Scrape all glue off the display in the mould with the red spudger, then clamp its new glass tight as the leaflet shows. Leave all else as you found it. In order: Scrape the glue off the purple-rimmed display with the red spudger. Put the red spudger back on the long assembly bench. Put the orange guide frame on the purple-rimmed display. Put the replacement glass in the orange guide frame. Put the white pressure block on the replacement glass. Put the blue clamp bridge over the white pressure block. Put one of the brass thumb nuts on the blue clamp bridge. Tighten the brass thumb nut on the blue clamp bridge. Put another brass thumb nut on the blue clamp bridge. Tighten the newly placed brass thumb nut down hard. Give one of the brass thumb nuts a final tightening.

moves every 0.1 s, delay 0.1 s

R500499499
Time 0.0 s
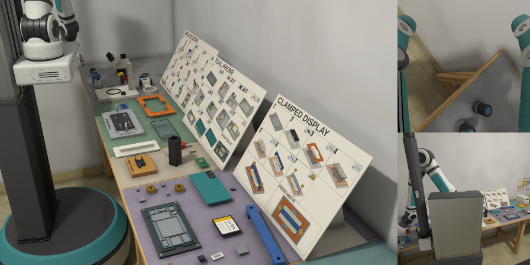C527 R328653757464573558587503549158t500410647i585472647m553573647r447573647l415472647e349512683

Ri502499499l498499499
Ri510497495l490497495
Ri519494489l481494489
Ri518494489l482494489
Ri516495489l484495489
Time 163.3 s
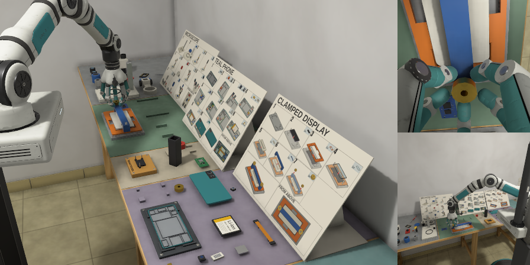C527 R409671655500600500417500556036t500474646i525492646m515522646r485521647l475492647e393552569

R501500499500449501500
R501500499500449501500
R501501499501449500500
R501501498501449500500
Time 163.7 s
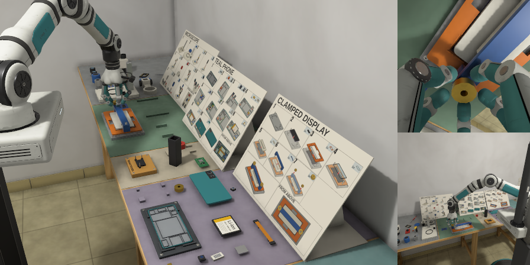C527 R409671655500600500402500480036t500474646i525492646m515522646r485521647l475492647e394552569

R501500498500450500500
R501499499500452500500
R501500499500460500500
R501500499500471500500
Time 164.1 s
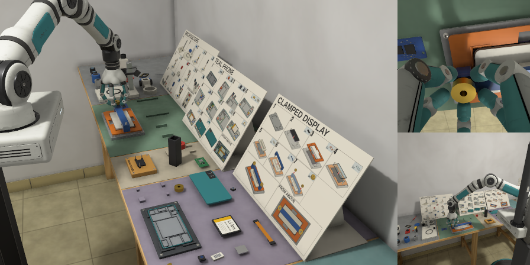C527 R409671655500600500441500419036t500474646i525492646m515522646r485521647l475492647e394551569

R501501499500486500500
hold
hold
R501500498501500500500r500499500
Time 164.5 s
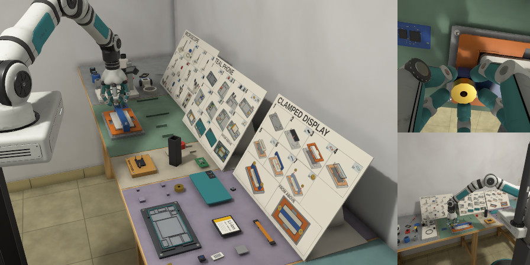C527 R409671655500600500457500409036t500474646i525492646m515522646r485521647l475492647e393552569

Rt500503500i497501500m498497500r502497500l504501500
Rt500504500i496501500m498496500r503496500l505502500
Rt500504500i496501500m498496500r503496500
R501500499t500504500i495501500m497496500r503496500l505502500
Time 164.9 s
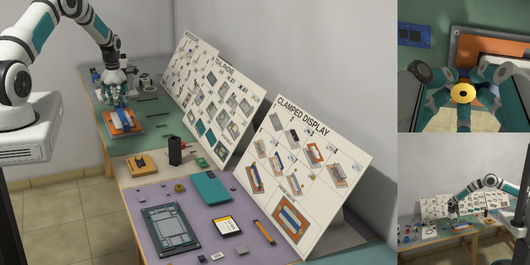C527 R409671655500600501458501409030t500477646i522493646m514519646r487519647l478493647e393551569

Rt500504500i496501500m497496500r503496500l505502500
Rt500499500i495501500m497496500r500500499l501500500
Rt500502499i497501499m498497499r503496498l504501498
Rt500511494i486505492m492488492r509486491l515505491
Rt500517491i479507486m487483486r514480486l523508485
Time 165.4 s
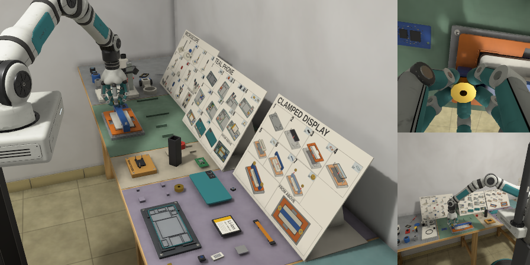C527 R409671655500600500458501409026t500478647i519493647m512516647r487518647l480494647e393551569

Rt500515492i481507487m488484487r513481487l522507486
R501500499500509501500m489484489
R501499499500521501500i482507489l521506488
R501499499500534500500r511481488
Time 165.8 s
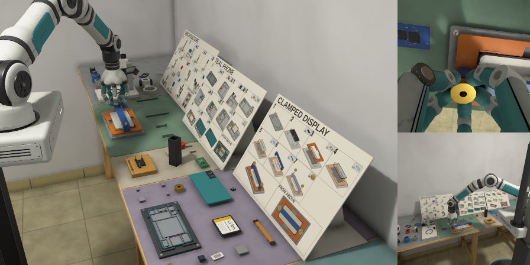C527 R409671655500600500452500412023t500480646i518494646m511515646r489517646l481494646e394551569

R501499499500545500500
R501499499500550500500i481508488m488483488r511480487l522507487
R501500499500551500500t500517490i478509485m486481485r513478484l525507484
R501500499500551500500t500519489i474510482m484478482r515474481l529508481
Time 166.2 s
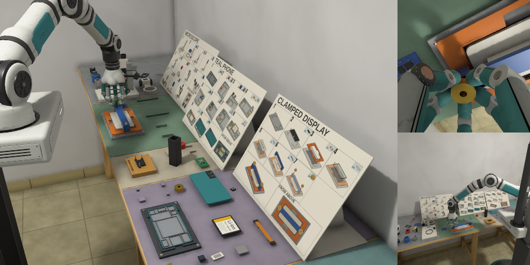C527 R409671655500600500409500458023t500480646i518494646m511515646r489517646l481494646e394551569

R501499499500551500500
R501499499500551500500
R501499499500551501500r514474481
R502499499500551501500
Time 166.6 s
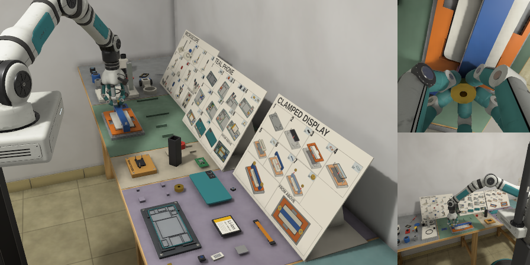C527 R409671655500600500406500534022t500481646i518494646m511515646r490517646l482494646e393551569

R502499499500551500500
R502499499500551500500
R502499499500551500500
R502500499500551500500
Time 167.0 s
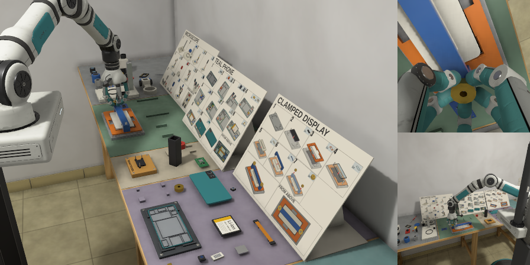C527 R409671655500600500458500591022t500481646i518494646m511515646r490517646l482494646e393551569

R502500499500551501500
R502500499501551501500i475511482r512474482
R502500498500551500500
R501500498500551500500
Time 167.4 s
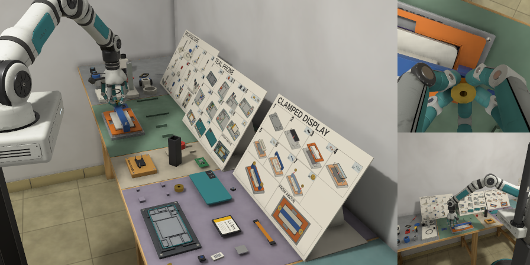C527 R409671655500600500535500594022t500480646i518493646m511515646r490516646l482495646e394552569

R501500498500551500500
R502500498501551500500
R502500498501551500500
R501500498500551501500
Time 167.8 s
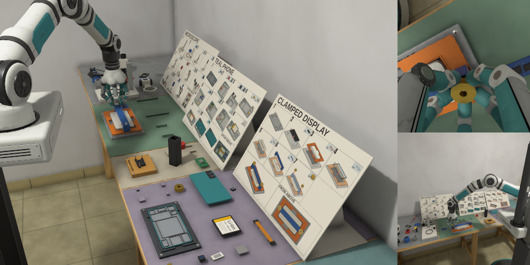C527 R409671655500600500591500542022t500480646i518493646m511515646r490516646l482495646e393552569

R501500498500551501500
R501500498501551500500i476512483m484479483r511474483l528506482
R501500498501551499500t500514493i483510489m488485489r506479489l521504488
R501500498500551500500t500516491i480511486m487483486r508477486l524505485
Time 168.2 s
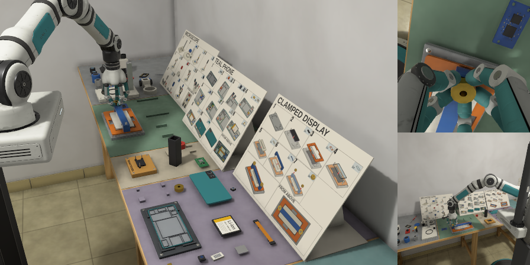C527 R409671655500600500594500465022t500480646i518493646m511515646r490516646l482495646e394552569

R501500499500551500500t500519489i476511483m485479483r511474483l528507481
R501500499500551500500t500520488i475511482m485478482r512473482l529508480
R501500498501547500500
R501500499501538500500
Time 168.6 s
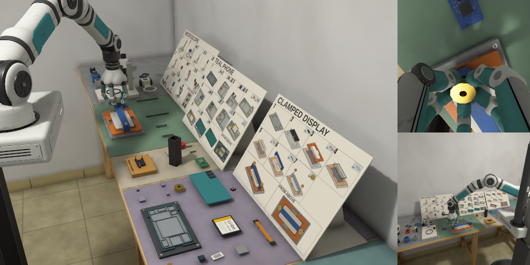C527 R410671655500600499542500409022t500480646i518494646m510515646r489516646l482493646e394552570

R501500499500526500500
R501500499500512500500
hold
Ri475513482r510473482l530505480
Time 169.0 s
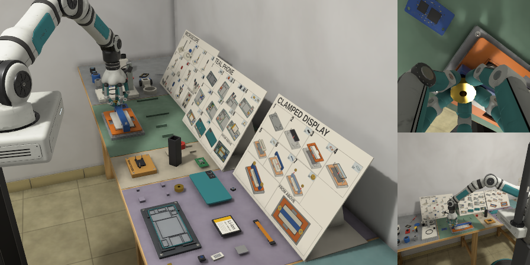C527 R409671655499600500502500400022t500480646i518493646m511515646r490516646l481495647e394552570

hold
Rt500511494i485508491m491488491r507485491l518503490
Rt500501499i498501499m499499499r501498499l502500499
Rt500499500i501500500m501500500r500501500l499500500
Rm501500500
Rt500499500r499500500l499501500
Ri500500499m500500499
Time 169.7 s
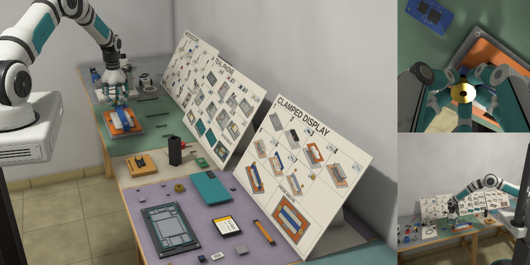C527 R409671655500600500502500400026t500478646i520493646m512517646r489518647l479495647e394552569

Rt500496499i504499499m502503499r497503499l496499499
Ri504498499l496499499
Rt500498500
R501500499500501500500t500499501i502499501m501502501r498502501l497499501
R501500499500495500500i502500501m501502501l499499500
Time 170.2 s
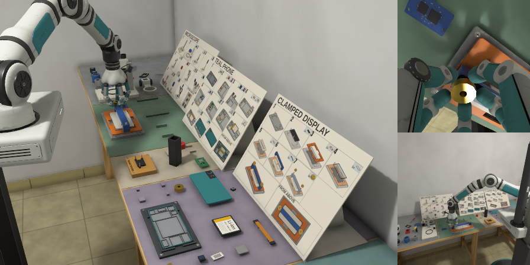C527 R410671655500600500502500400033t500475645i523491645m514519645r486521646l476494646e394552569

R501500498500482500500t500499501r499500501l500498500
R501500498500469500500t500499500
R501500499501458500500l500499500
R501500499501452500500
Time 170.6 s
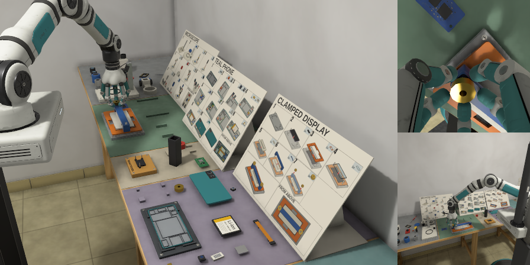C527 R410671655500600500528500404036t500474647i524491646m515521646r484521647l475492646e393552569

R502501499500450500500
R503501499500449500500r504502499
R504500499500448500500r509506500
R505500500501448500500r512510501
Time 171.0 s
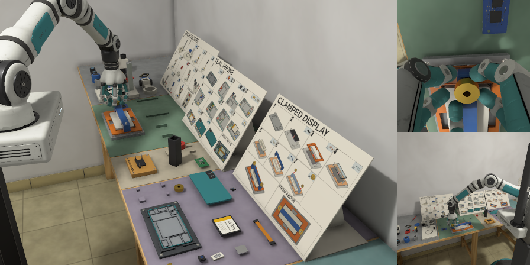C527 R408671655500600500586500450037t500474646i525491646m515521646r475513645l475492646e393552569

R502501499500449500500r504505500
R500500498500449500500r500501500
R501500499500449500500r498500501
R503500499500449500500l500504500
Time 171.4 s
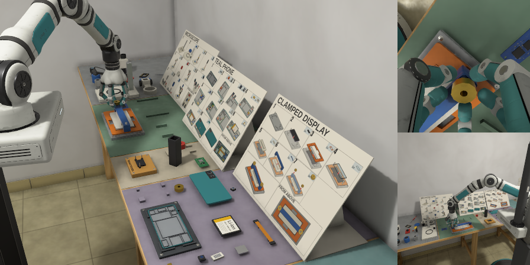C527 R409671655500600500597500526036t500474646i525491646m515521646r486522646l475487647e393552569

R504500499501449500500l498509500
R504500499501449500500l496514501
R505499500501448499500l492518501
R501501499500448499500l497504500
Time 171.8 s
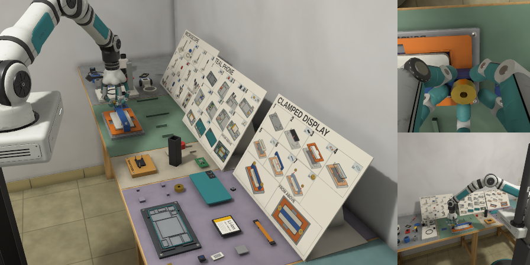C527 R409671655500600500550500586037t500474646i525491646m515521646r484522647l477490646e394552569

R500500499500449500500
R500500499500449500500l500497500
R501501498500449500500
R501500498500449500500
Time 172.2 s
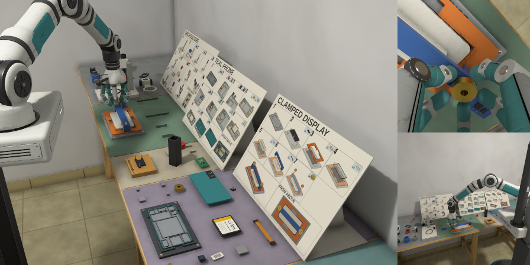C527 R410671655500600500473500596037t500474646i525491646m515521646r484522647l474494646e394552569

R501500499500449500500
R501501499500449500500
R501501499500449500500
R501500499500449500500
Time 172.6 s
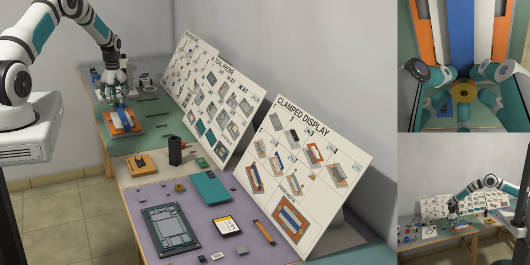C527 R409671655500600500413500549037t500474646i525491646m515521646r484522647l474492646e394552569

R501500498500449500500
R501500498500450500500
R501500499501450500500
R501500499501449500500
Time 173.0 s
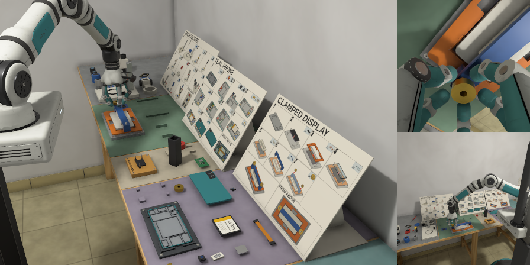C527 R409671655500600500404500473037t500474646i525492646m515521646r484522647l474492646e393552569

R501500499500451500500
R501500499500459500500m501499500
R502501499500470500500
R501501498500484500500
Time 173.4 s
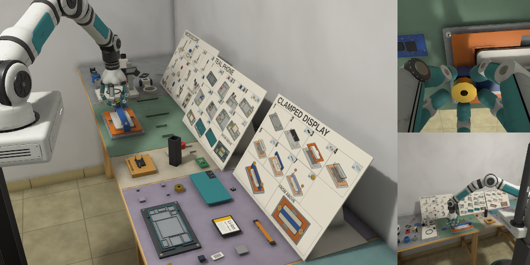C527 R409671655500600500445500416037t500474646i525492646m515522646r484522647l474492646e393552569

hold
R501500499l500499501
Rm501501501
Rt500501501i499501501m500499501r502498500l501500501
Rt500504501i496502501m498496501r503495500l505501500
